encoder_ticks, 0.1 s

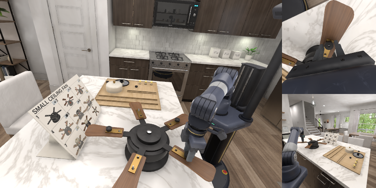R joints -29 65 23 0 92 -124, 632 319 143, -1 0 -100, 45 89 0, 37. Torso joints 560. Base. Camera 992 588 614, -37 -80 -47, -92 39 7
1718,2788,2310,2050,3096,633,37,560,0,0,2048

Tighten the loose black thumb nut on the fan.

1717,2789,2307,2049,3099,511,18,560,0,0,2048
